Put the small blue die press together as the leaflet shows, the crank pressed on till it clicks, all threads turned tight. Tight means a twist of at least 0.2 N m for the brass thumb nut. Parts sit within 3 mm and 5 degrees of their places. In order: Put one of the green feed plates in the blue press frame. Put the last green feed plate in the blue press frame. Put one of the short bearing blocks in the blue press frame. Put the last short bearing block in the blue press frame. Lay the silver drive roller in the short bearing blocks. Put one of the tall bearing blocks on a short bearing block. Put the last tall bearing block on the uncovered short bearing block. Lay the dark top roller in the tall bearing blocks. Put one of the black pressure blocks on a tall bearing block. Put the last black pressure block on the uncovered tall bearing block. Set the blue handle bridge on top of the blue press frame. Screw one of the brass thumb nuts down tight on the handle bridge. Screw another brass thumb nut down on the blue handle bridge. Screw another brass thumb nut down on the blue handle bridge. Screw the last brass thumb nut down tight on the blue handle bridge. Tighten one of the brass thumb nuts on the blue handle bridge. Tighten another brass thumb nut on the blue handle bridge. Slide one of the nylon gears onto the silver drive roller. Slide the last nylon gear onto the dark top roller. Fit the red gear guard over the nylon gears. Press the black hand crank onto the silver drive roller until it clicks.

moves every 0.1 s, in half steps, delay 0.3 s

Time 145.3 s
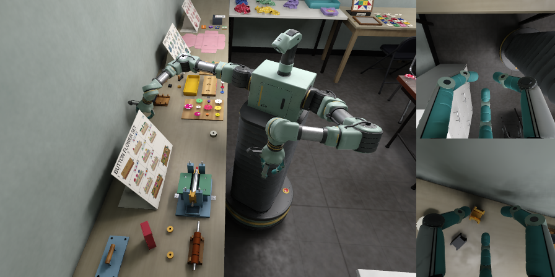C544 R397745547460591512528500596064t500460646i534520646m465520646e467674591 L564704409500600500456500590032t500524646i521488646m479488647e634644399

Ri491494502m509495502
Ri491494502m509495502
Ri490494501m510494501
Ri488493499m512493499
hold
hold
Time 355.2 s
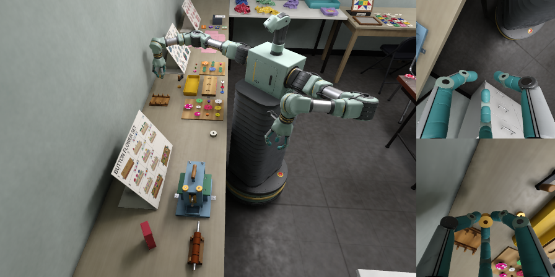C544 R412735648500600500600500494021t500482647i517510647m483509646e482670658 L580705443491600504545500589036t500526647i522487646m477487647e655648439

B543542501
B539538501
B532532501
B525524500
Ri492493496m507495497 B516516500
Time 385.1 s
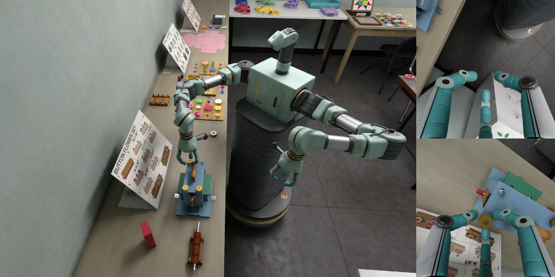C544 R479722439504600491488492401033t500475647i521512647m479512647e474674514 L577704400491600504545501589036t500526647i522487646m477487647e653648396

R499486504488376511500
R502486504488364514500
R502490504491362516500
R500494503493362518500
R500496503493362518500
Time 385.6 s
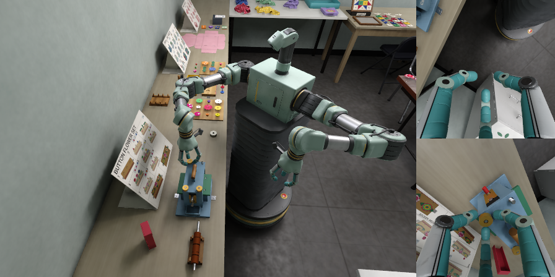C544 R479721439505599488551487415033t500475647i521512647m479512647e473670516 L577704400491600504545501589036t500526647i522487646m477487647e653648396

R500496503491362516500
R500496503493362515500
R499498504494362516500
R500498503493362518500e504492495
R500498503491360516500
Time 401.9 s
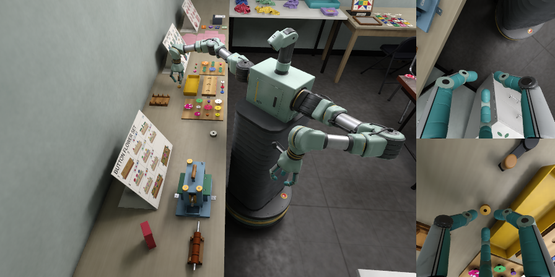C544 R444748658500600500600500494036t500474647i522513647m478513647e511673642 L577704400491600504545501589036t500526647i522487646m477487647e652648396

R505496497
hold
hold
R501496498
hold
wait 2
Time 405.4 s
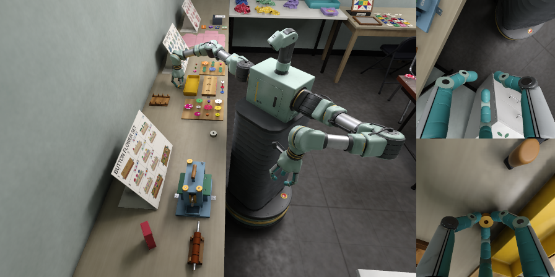C544 R445759658500600500600500494021t500483647i516510647m483510646e509677641 L577704400491600504545501589036t500526647i522487646m477487647e652648396

R509400468500482500500
R517412435500464500500
R523436403500448500500
R528462382500436500500e529482512
R530474373500432500500e522490508
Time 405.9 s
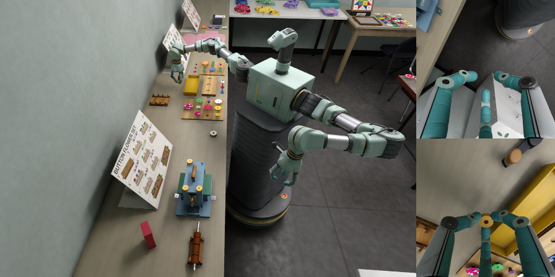C544 R445744655500600500600500500021t500483647i516510647m483510646e513673643 L577704400491600504545501589036t500526647i522487646m477487647e652648396

R530480370500430500500e510492504
R532482371498430499500e498488499
R532482371498430499500e487490494
R532482371498430499500e475494489
R532482371498430499500e469496487
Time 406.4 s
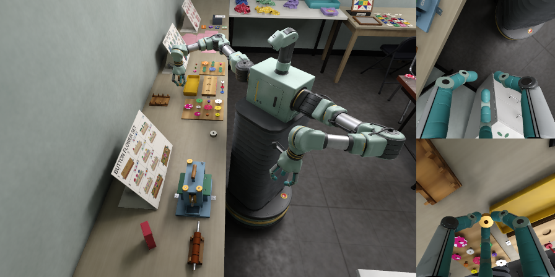C544 R452737626499600501585500553021t500483647i516510647m483510646e519667645 L577704400491600504545501589036t500526647i522487646m477487647e652648395

R530482373498430499500e456502481
R532482371498430499500
R529480372500430500500
R530482373500430500500
R530482373498430499500
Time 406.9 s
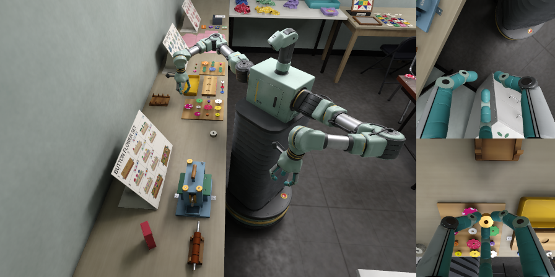C544 R458734600500600500550500587021t500483647i516510647m483510646e514666643 L577704400491600504545501589036t500526647i522487646m477487647e652648396

R532482371498430499500
R532482371498430499500
R532482371498430499500
R529482372500432500500
R530482373500432500500
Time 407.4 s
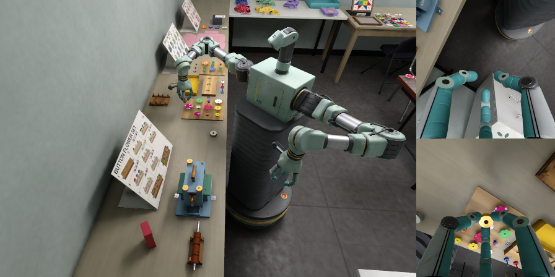C544 R464730571500600501498499600021t500483647i516510647m483510646e499668635 L577704400491600504545501589036t500526647i522487646m477487647e652648395

R529482372499430502500
R530482373497430500500
R530482373498430499500e424510371
R530482373500430500500
R530482373500430500500
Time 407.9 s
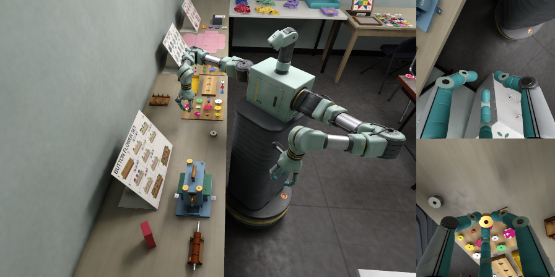C544 R471727542500600500446499584021t500483647i516510647m484510646e478674614 L577704400491600504545501589036t500526647i522487646m477487647e652648395

R530482373500430500500
R530482373498430499500
R530482373498430499500
R530482373497430500500
R530482373499432502500
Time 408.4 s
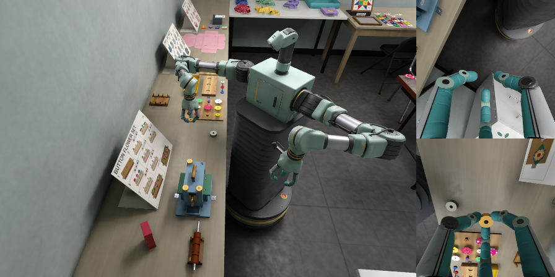C544 R478723511500600501408500539021t500483647i516510647m484510646e463674578 L577704400491600504545501589036t500526647i522487646m477487647e653648396

R530482373499432502500
R530480373500430500500i489492494m510494495
R529480375498430499500
R529482375498430499500
R529482375497430500500e539476375
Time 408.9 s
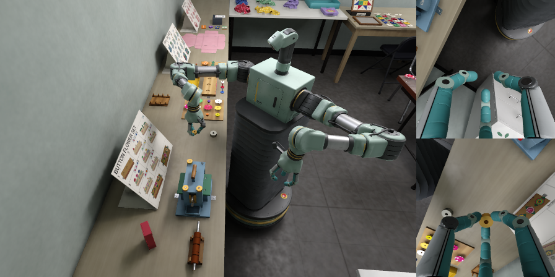C544 R484720484500600500400500492021t500483647i516510647m484510646e461670553 L577704400491600504545501589036t500526647i522487646m477487647e653648396

R529482375497430500500e546478379
R529482377497430500500e554478383
R527484383499434502500e560476391
R524486396499440502500e561480402
R517498428499458502500
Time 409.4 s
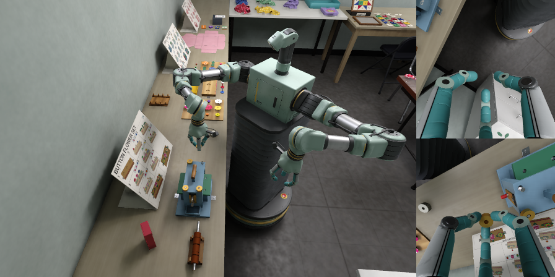C544 R491716453501600500422501437021t500483647i517509647m484510646e471662520 L577704400491600504545501589036t500526647i522487646m477487647e653648396

R510508461497476500500
R503510487
R500506500
hold
hold
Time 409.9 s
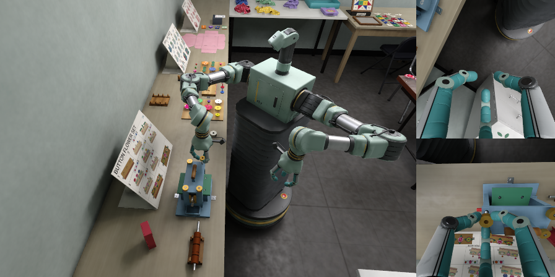C544 R495716437500600500444500417021t500483647i517509647m484510646e479659507 L577705400491600504545501589036t500526647i522487646m477487647e653648396

hold
hold
hold
R500496506
R499498507
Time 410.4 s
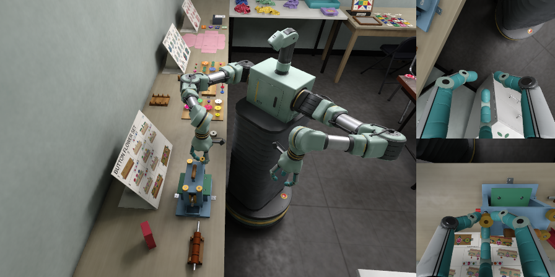C544 R495717437500600500444500417021t500483647i517509647m484510646e479660506 L577705400491600504545501589036t500526647i522487646m477487647e653648396

hold
Ri488493494m509494496
hold
hold
hold
R499496504
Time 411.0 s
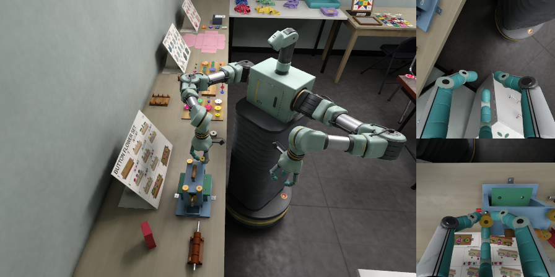C544 R494717437500600500444500417021t500483647i517509647m483510646e479660507 L577704400491600504545501589036t500526647i522487646m477487647e653648396

hold
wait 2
R500506503
R500512503
R500518503
R500516503
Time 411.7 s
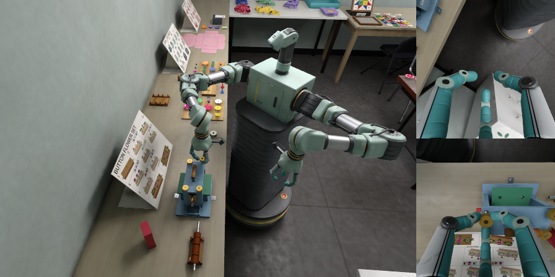C544 R494717437500600500444500417021t500483647i516510647m483510646e479660507 L577704400491600504545501589036t500526647i522487646m477487647e653648396

R500514503
R500510503
R500506503
hold
hold
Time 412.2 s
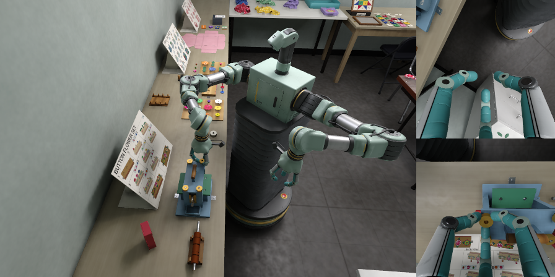C544 R494721437500600500444500417021t500483647i516510647m483510646e479663507 L577705400491600504545501589036t500526647i522487646m477487647e653648396

R500498503500544500500
R500496503500590500500
R500496503497624500500e498530499
R500496503493632502500
R500496503490634502500
R502496504489636501500
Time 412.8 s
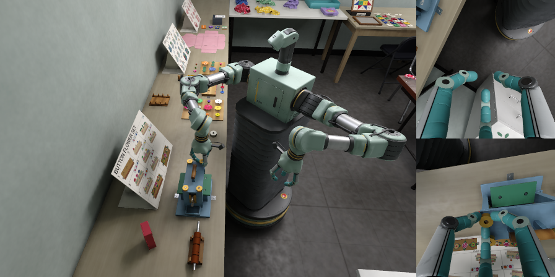C544 R494721437500600500421500439021t500483647i517509647m483510646e479665507 L577704400491600504545501589036t500526647i522487646m477487647e653648396

R502496504487636500500
R502496504486634498500e498542506
R500496503488634495500
R499496504491634492500
R500496503492634491500e503508497
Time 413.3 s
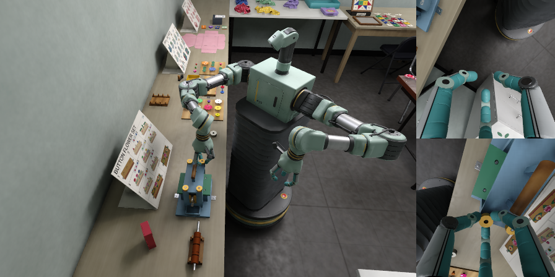C544 R494721437497600495404498527021t500483647i517509647m484510646e477671508 L577705400491600504545501589036t500526647i522487646m477487647e653648396

R500496503492634491500
R499496504492634491500e501500498
R499496504492634491500e501498498
R499496504494632489500e501496498
R500496503494632489500e503500497
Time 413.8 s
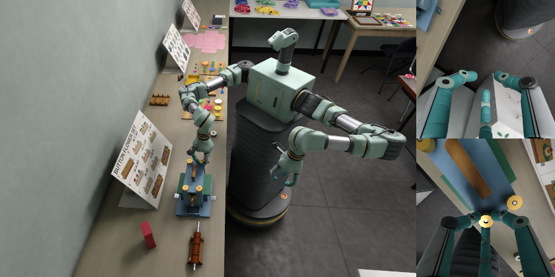C544 R494721437495600492474506596021t500482647i517509647m484509646e477676508 L577705400491600504545500589036t500526647i522487646m477487647e653648396

R500496503494634489500t501510496i488495494m508494496e504504495
R502496504492634491500e503504497
R502496504492634491500e501498498
R502498504492634491500e501500498
R502496504494634489500e501496498
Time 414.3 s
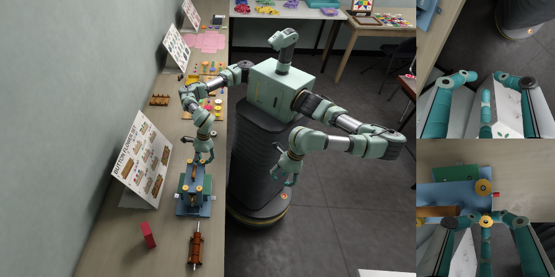C544 R494721437495600492576509564021t500482647i516509646m483509646e477677508 L577705400491600504545501589036t500526647i522487646m477487647e653648396

R502496504492634488500e501502498
R500496503492634488500e501502498
R500496503492634488500e501504498
R500498503494634489500t501510495i490494495m510494495e503502497
R500496503492634491500
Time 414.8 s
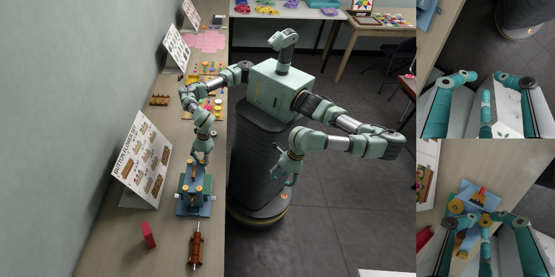C544 R494721437495600492594502467021t500482647i516509646m482509647e477676508 L577704400491600504545501589036t500526647i522487646m477487647e653648396

R502496501492634491500
R502498501492626491500
R502496501494588492500
hold
R502496501498512499500
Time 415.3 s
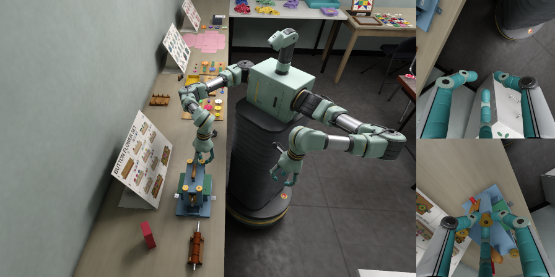C544 R494722437495600492520493402021t500483646i516509646m483509647e478679508 L577704400491600504545501589036t500526647i522487646m477487647e653648396

hold
hold
Rt500505498i494497497m505497497
Rt500499500i500499500m501500500
Rt500498500i501501500m499501500
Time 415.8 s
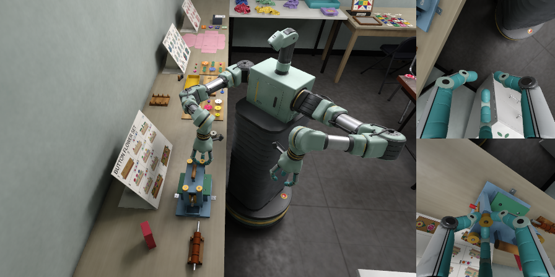C544 R494722437495600492491492401023t500481647i517509647m482510647e478681508 L577704400491600504545501589036t500526647i522487646m477487647e653648396

Rt500497500i502501500m498501500
Rt500497500i503502500m497502500
Rt500497500i504502500m496502500
Ri502501500m497501500
Rt500498500i501501500m499501500
hold
Rt500499500
Rt500499500
hold
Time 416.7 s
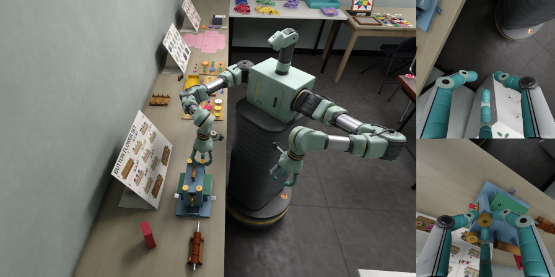C544 R494721437495600492492491401032t500476647i521512647m478512647e478681507 L577704400491600504545501589036t500526647i522487646m477487647e653648396

R500496506500474503500
R500492506499430510500
R500488506501388514500
R500486503504368517500
R500488503507362517500
R500492503508362515500
R500496503511360515500
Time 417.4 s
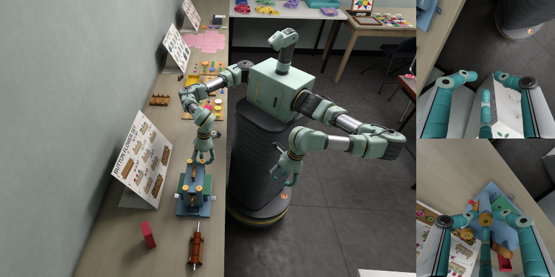C544 R494720437494599490536493407032t500476647i521512647m478512647e477676509 L577704400491600504545501589036t500526647i522487646m477487647e653648396

R500498503511360515500i501500500
R500496503508360515500
R502496504508362515500
R502496504508362515500
R500498503510362516500
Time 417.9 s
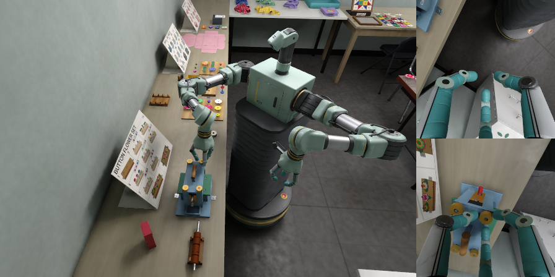C544 R494720437493599490597505477032t500476647i521512647m479512647e476668510 L577704400491600504545501589036t500526647i522487646m477487647e653648396

R500498503511362515500e505478497
R500498503511360515500
R500496503511360515500
R500496503508360515500
R500496503508362515500
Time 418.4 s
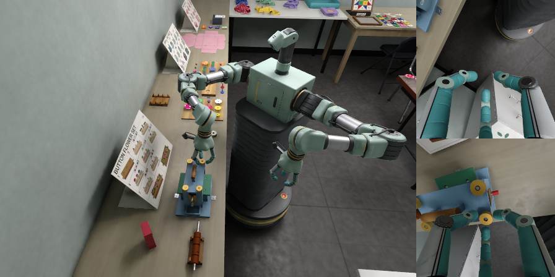C544 R494720437493599489557513581033t500476647i521512647m479512647e476660511 L577705400491600504545501589036t500526647i522487646m477487647e653648396

R500498506508362515500
R499496504508360515500
R502498504510360516500
R500498503510360516500
R502498504511362515500
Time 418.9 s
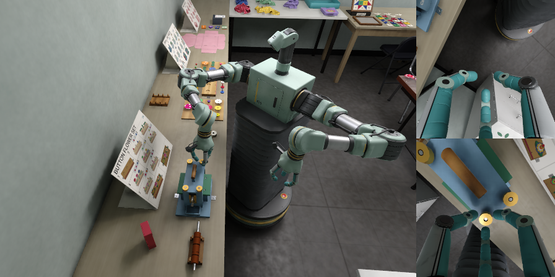C544 R494720437493599489455507589033t500476647i521512647m479512647e477654511 L577704400491600504545501589036t500526647i522487646m477487647e653648396

R500498503509362513500
R500502503509362513500
R500506503509360513500
R499508502514360512500e508502488
R499506502512386508500
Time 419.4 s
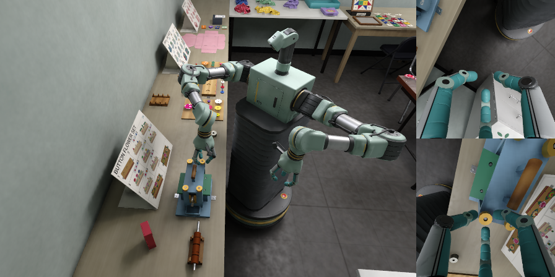C544 R494720437493599489400494503033t500476647i521512647m479512647e479650511 L577704400491600504545501589036t500526647i522487646m477487647e653648396

R500502503509432502500
hold
hold
hold
hold
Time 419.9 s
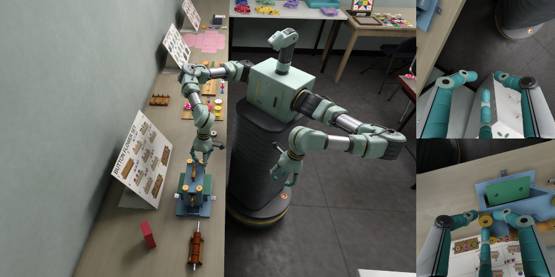C544 R494721437495600492431491428033t500476647i521512647m479512647e480650510 L577705400491600504545501589036t500526647i522487646m477487647e653648396

R500498503t500505500i495498500m505497500
R500500503
Rt500505500m505497500
Rt500505500i495497500m506497500
Rt500505500i499500500m501500500
Rt500503499i496497498m505497498
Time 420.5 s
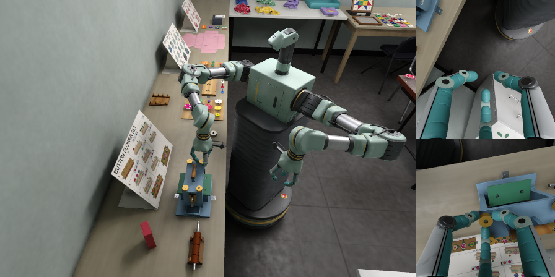C544 R494722437496600492432491427024t500480647i518510647m483510647e480650510 L577704400491600504545501589036t500526647i522487646m477487647e653648396

Rt500506496i492495495m509495494
Rt500508495i488492493m513492492
Rm512493493
Ri489494495m511493495
R502496504498524499500
R500496503495568496500
R500498503494608492500
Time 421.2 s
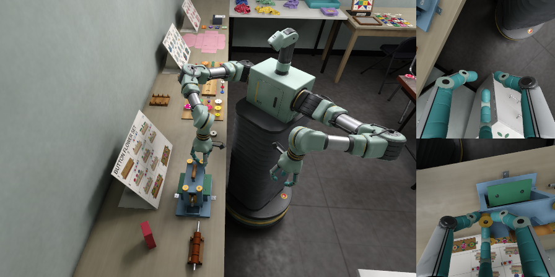C544 R494722437496600492432491427021t500482646i516510646m484509646e480650510 L577705400491600504545500589036t500526647i522487646m477487647e653648396

R500498503492628491500
R500498503494634489500
R500498503494634489500
R502498501494634489500
R500498503492634491500
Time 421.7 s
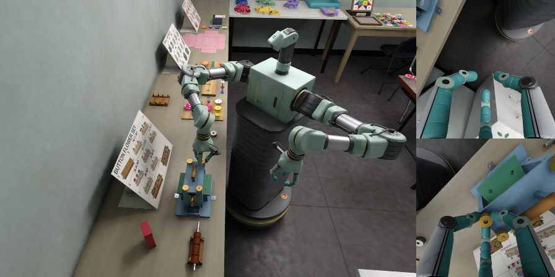C544 R494722437495600492400494493021t500482646i516509646m485509647e479652510 L577704400491600504545501589036t500526647i522487646m477487647e653648396

R502498501491636489500
R500498503491636489500
R500498503491636489500
R500498503492634491500m509492495e496528499
R499498502494634489500
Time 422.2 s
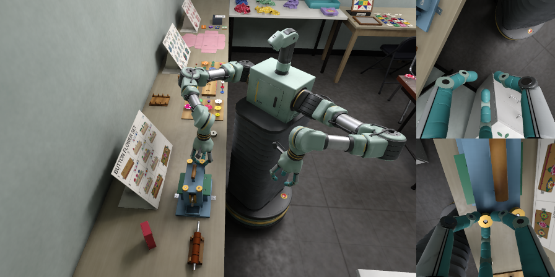C544 R494722437495600492443504582021t500481646i516509646m485509646e478655510 L577704400491600504545501589036t500526647i522487646m477487647e653648396

R499498502494634489500
R499498502491636489500
R500498503492636491500
R500498503492634491500
R499498502494634489500
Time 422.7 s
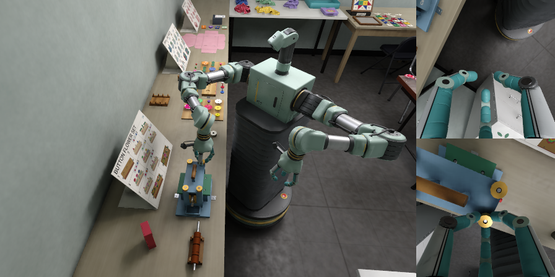C544 R494722437495600492542509590021t500481646i516509646m484509646e477660510 L577704400491600504545501589036t500526647i522487646m477487647e653648396

R499498502492634491500
R499498502492636491500
R500498503492636491500e500540497
R500498503491634489500
R500498503491634489500
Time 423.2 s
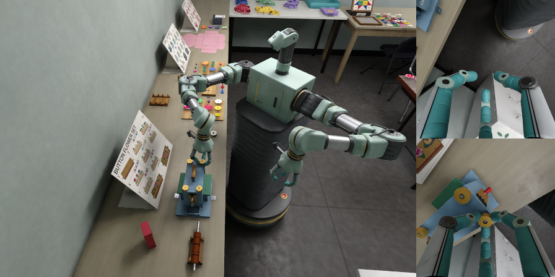C544 R494722437495600493599506509021t500481646i516509646m484509647e477665509 L577704400491600504545501589036t500526647i522487646m477487647e653648396

R499498504492634491500t500509496i491495496m510492494
R500498503494634489500
R500498503494634489500
R500498503494610492500
R499498504495566496500
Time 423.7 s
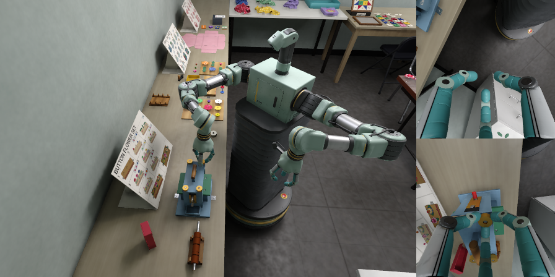C544 R494722437495600492567497425021t500482646i515509646m484509647e477672509 L577705400491600504545501589036t500526647i522487646m477487647e653648396

hold
R500498503498506499500
hold
hold
R500498503499500502500t500504498i496497498m505496497
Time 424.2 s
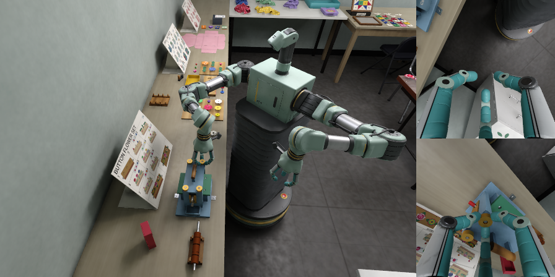C544 R494722437495600492512493401021t500482646i516510646m484509647e477677508 L577704400491600504545501589036t500526647i522487646m477487647e653648396

Rt500499500i499500500m500500501
R500496503497500503500t500498500i501501500m499501500
R500496503497492503500t500497500i502501500m498501500
R499494504499454507500t500497500i503502500m497502499
R500490506501408511500
R500488506504378514500i502501500
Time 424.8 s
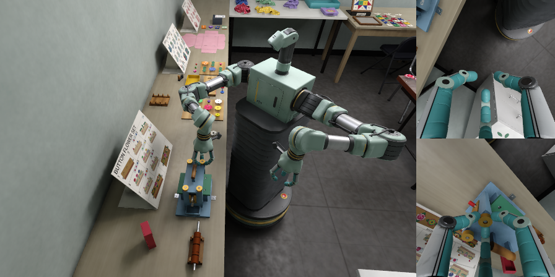C544 R494722437495599492512492401023t500480646i516510646m483510648e477677508 L577704400491600504545501589036t500526647i522487646m477487647e653648396

R502488504508366515500m497501500
R502490501511364515500
R502492501511364515500t500499500i501500500m499501500
R500496503509364513500
R502498504508364515500i501500500
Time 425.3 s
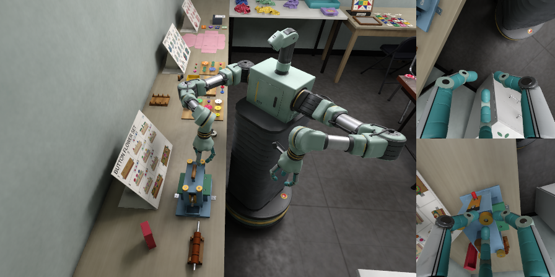C544 R494720437493599489577499437030t500477646i520512646m479511647e476669510 L577704400491600504545501589036t500526647i522487646m477487647e653648396

R499498504508364515500t500499500e502478501
R502496504508364515500
R500496503509364513500i501500500
R500496503508364515500
R500498503510364516500
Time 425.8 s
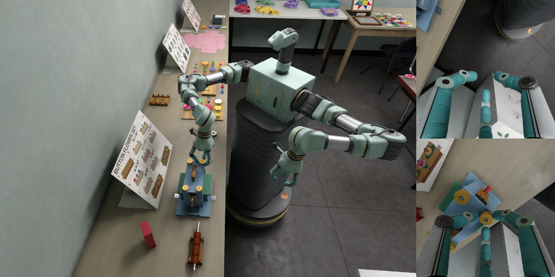C544 R494720437493599489593511536032t500476646i520512646m479512647e476662511 L577705400491600504545501589036t500526647i522487646m477487647e653648396

R502498504510364516500
R502498504511364515500
R500496503509364513500
R500496503509364513500
R500496503508364515500
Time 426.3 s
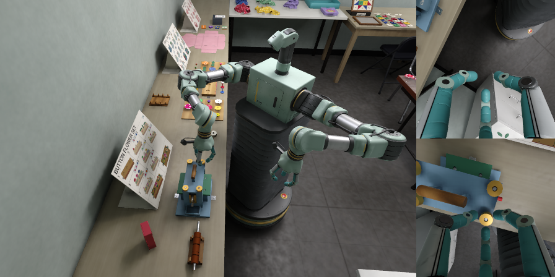C544 R494720437493599489514512598033t500476646i521512646m479512647e477656511 L577704400491600504545501589036t500526647i522487646m477487647e653648396

R500498503508364515500
R499498504508364515500e504494495
R499498504509364513500
R500498503509364513500
R500500503508364515500
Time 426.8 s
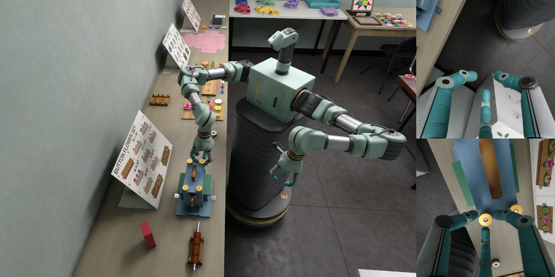C544 R494720437493599489421501561033t500476646i521512646m479512647e478651511 L577704400491600504545501589036t500526647i522487646m477487647e653648396

R500504503508364515500
R500506503512364513500
R500508503513372509500
R500504503512410505500
hold
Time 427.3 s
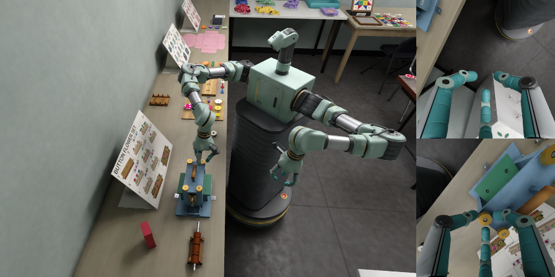C544 R494721437493599489405490471033t500476646i521512646m479512647e479649511 L577704400491600504545501589036t500526647i522487646m477487647e653648396

hold
R500498503500498500500
hold
hold
Rt500503501i497499501m504498500
